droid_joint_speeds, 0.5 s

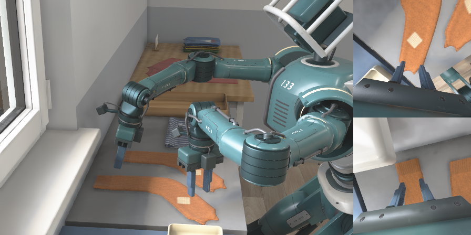R joints 94 -6 -97 54 -94 79 -120, 574 70 831, 23 0 -97, 2 -100 0, 36. L joints 100 58 -100 130 93 -86 16, 344 205 829, 1 0 -100, -82 -57 -1, 36. Torso joints 253. Base. Camera 356 1307 1461, 4 -93 -37, -100 -6 3

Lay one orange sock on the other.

[-0.18, -0.09, -0.08, -0.19, -0.07, -0.16, -0.08, 0.67, -0.23, -0.02, -0.13, -0.02, -0.30, 0.17, 0.06, 0.67, 0.000, 0.000, 0.000, 0.000]
